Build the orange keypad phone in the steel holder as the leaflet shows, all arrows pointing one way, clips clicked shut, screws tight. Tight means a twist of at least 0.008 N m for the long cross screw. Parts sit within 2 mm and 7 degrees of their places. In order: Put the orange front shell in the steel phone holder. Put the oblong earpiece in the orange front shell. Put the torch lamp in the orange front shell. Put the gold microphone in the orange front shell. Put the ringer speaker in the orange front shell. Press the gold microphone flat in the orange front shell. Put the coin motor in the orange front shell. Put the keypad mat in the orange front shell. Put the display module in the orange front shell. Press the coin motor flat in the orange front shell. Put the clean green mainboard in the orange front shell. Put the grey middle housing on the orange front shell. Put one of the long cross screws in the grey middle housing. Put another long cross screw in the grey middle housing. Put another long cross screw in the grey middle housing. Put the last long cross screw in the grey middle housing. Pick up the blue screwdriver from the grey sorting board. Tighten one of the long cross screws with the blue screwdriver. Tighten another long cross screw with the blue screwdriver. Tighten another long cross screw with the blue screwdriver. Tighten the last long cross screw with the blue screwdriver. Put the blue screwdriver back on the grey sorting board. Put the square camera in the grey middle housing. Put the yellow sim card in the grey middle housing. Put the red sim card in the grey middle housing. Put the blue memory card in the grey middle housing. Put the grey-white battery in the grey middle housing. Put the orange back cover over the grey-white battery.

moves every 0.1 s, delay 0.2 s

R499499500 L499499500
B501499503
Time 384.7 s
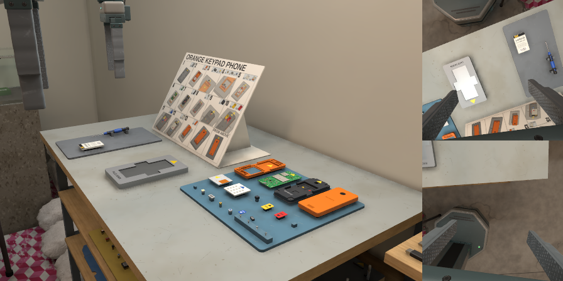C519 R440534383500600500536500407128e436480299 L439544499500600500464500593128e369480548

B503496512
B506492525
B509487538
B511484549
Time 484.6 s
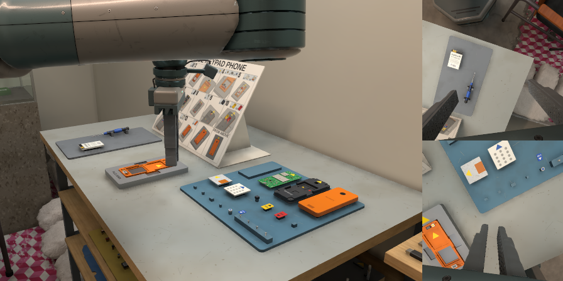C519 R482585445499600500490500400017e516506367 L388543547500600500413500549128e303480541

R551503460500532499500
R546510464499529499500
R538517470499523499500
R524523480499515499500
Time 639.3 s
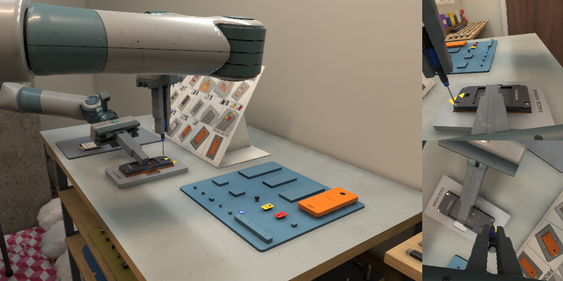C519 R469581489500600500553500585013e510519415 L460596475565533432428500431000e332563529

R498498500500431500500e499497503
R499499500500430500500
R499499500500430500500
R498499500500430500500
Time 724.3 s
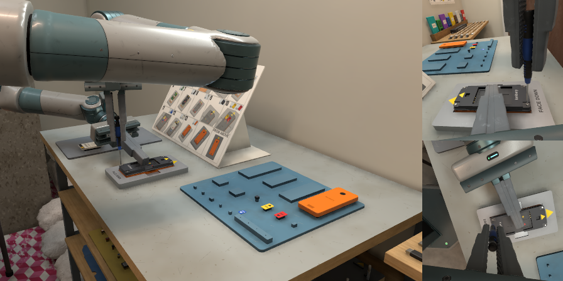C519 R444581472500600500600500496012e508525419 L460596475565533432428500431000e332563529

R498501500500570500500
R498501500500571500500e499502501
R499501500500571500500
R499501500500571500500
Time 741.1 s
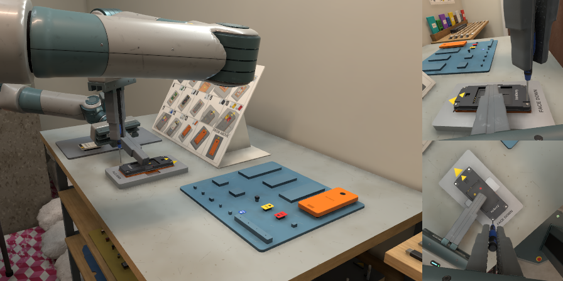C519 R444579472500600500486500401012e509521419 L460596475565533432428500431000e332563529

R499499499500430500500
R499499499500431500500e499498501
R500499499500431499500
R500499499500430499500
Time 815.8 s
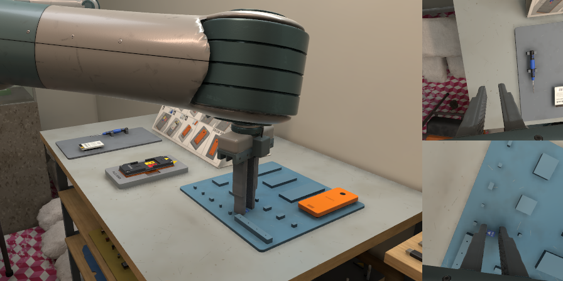C519 R520604427500600500563500578022e511518344 L401569574501600500558499419023e321500544

R498500502500480500500
R498500502500479500500e503498507
R498500502500480500500
R499500502500480500500
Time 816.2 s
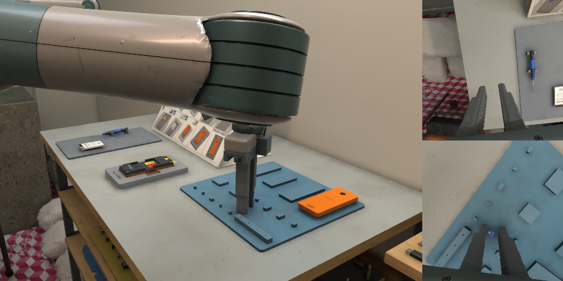C519 R520604428500600500539500592022e511518345 L401569574501600500558499419023e321500544

R498500502500480500500
R498500502500479500500
R498500502500480500500
R498500502500480500500
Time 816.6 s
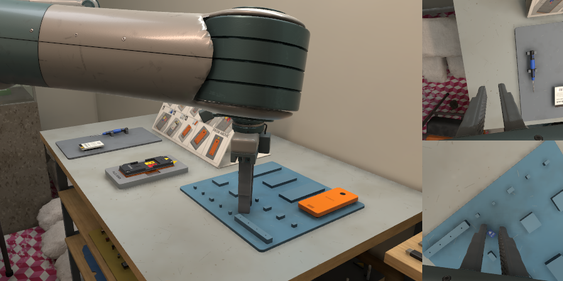C519 R520604429500600500515500599022e511517346 L401569574501600500558499419023e321500544

R498500502500480500500
R498500502500480500500
R498500502500480500500
R498500502500480500500
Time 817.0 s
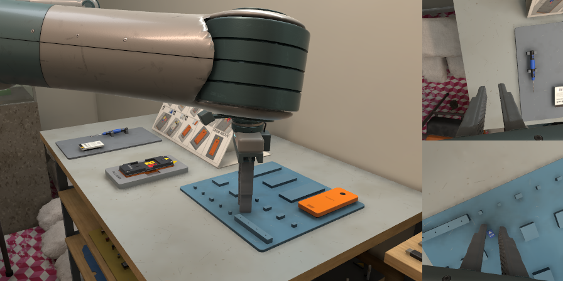C519 R520604430500600500491500600022e511517347 L401569574501600500558499419023e321500544

R497500502500480500500
R498500502500480500500
R497500501500480500500
R497500501500480500500
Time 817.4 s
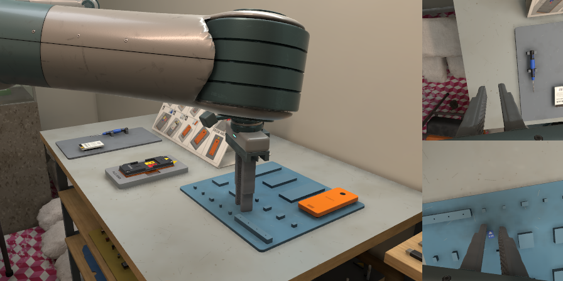C519 R519604430500600500467500594022e512518347 L401569574501600500558499419023e321500544

R498500499500484500500
R501500497500489500500
R502500495
R503500494
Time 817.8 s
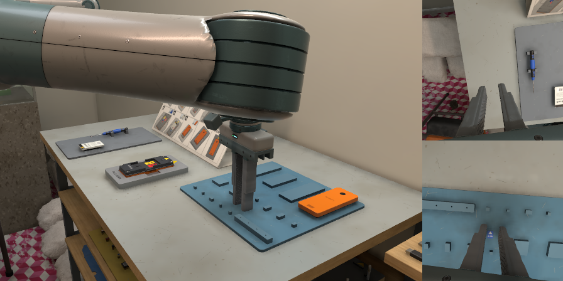C519 R519604431500600500447500585022e512518347 L401569574501600500558499419023e321500544

R503500493
R504500493
R504500493
R504500493
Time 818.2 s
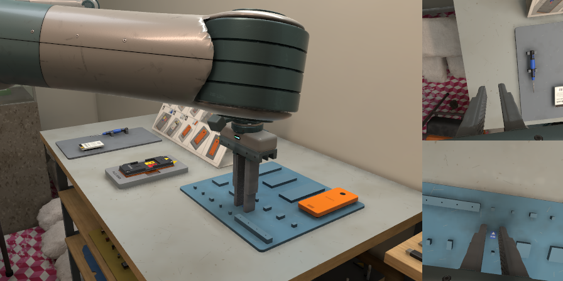C519 R520604429500600500444500583022e511517346 L401569574501600500558499419023e321500544

R504500493
R504500492
R504500492
R504500492
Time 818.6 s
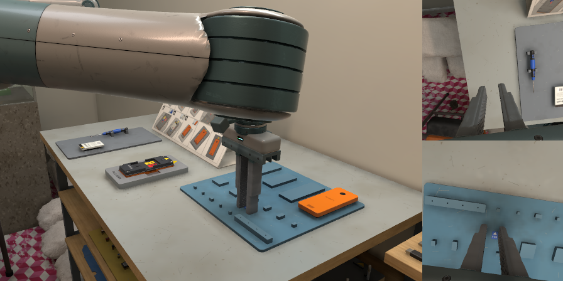C519 R521604427500600500444500583021e511517344 L401569574501600500558499419023e321500544

R503500494
R504500493
R504500493
R504500492
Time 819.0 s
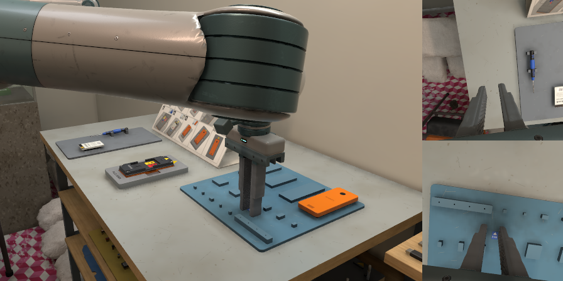C519 R523604425500600500444500583021e510517342 L401569574501600500558499419023e321500544

R504500492
R504500492
R504500493
R503500493
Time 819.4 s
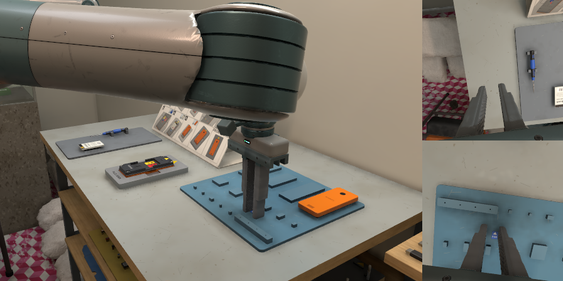C519 R524604423500600500444500583021e509516340 L401569574501600500558499419023e321500544

hold
hold
hold
hold
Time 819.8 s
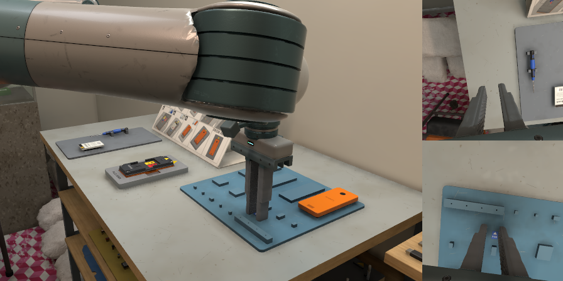C519 R525604421500600500445500583021e509516339 L401569574501600500558499419023e321500544

R501500497
R502500495
R503500493
R503500493
R503500493
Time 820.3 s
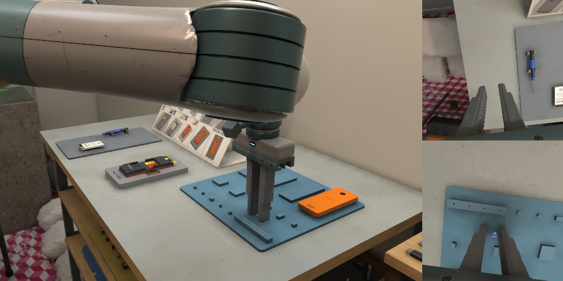C519 R526604419500600500444500583022e508516338 L401569574501600500558499419023e321500544

R503500494
R503500494
R503500493
R503500493
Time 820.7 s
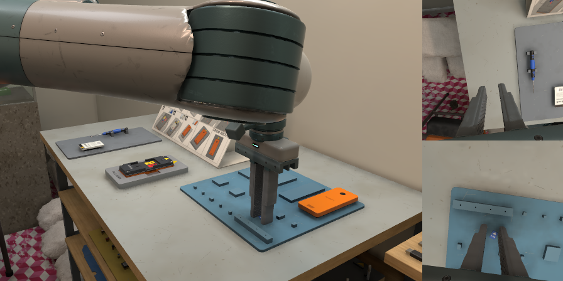C519 R528604418500600500444500583021e508515337 L401569574501600500558499419023e321500544

R503500493
R503500493
R504500493
R503500494
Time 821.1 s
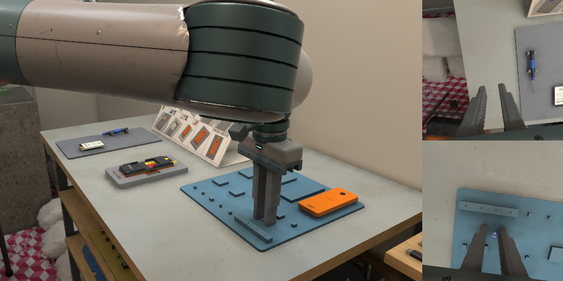C519 R529604415500600500445500583022e507515335 L401569574501600500558499419023e321500544

R503500494
R504500493
R504500492
R503500493
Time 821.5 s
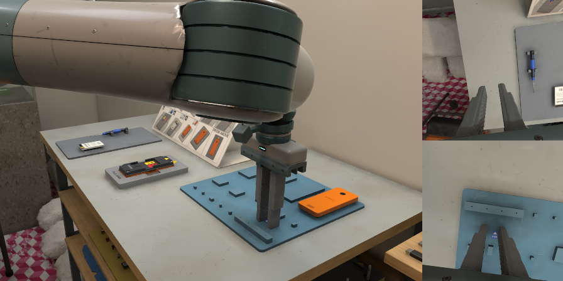C519 R530604414500600500444500583021e507515335 L401569574501600500558499419023e321500544

R503500493
R503500493
R504500493
R504500493
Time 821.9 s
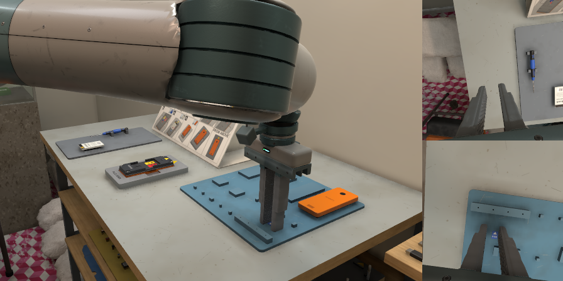C519 R532604411500600500444500583022e506514333 L401569574501600500558499419023e321500544

R503500493
R503500493
R503500493
R503500494
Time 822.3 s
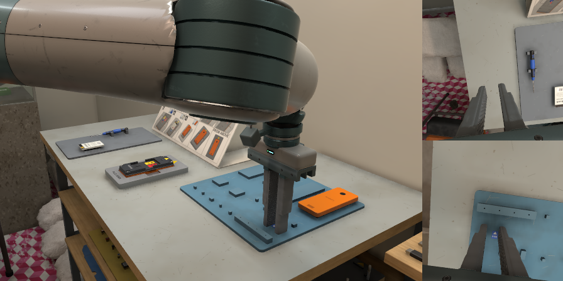C519 R533604409500600500445500583022e505514331 L401569574501600500558499419023e321500544

R503500493
R503500493
R503500494
R503500494
